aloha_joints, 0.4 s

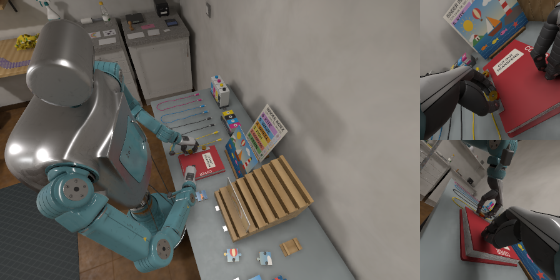R joints 41 27 -96 84 12 8 28, 322 54 36, 12 50 -86, 19 84 51, 0, tips 15 48 122, 24 52 126, 7 52 126. L joints -7 27 -40 119 -19 -78 68, 313 184 43, 0 0 -100, -95 -32 0, 22, tips 15 -31 123, 23 -67 124, 6 -69 124. Torso joints 475. Base. Camera 362 -462 1020, 6 59 -80, 100 -8 1
[-0.118, 0.478, -0.702, 2.068, -0.337, -1.367, 1.184, 0.23, 0.015, -0.031, 0.123, 0.023, -0.067, 0.124, 0.006, -0.069, 0.124, 0.709, 0.465, -1.672, 1.463, 0.215, 0.134, 0.490, 0.00, 0.015, 0.048, 0.122, 0.024, 0.052, 0.126, 0.007, 0.052, 0.126, 0.475, 0.000, 0.000, 0.000]

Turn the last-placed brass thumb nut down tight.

[-0.114, 0.475, -0.702, 2.065, -0.336, -1.368, 1.182, 0.34, 0.015, -0.023, 0.125, 0.023, -0.071, 0.126, 0.006, -0.071, 0.125, 0.707, 0.456, -1.680, 1.440, 0.215, 0.135, 0.492, 0.00, 0.016, 0.047, 0.122, 0.023, 0.048, 0.124, 0.006, 0.047, 0.124, 0.475, 0.000, 0.000, 0.000]
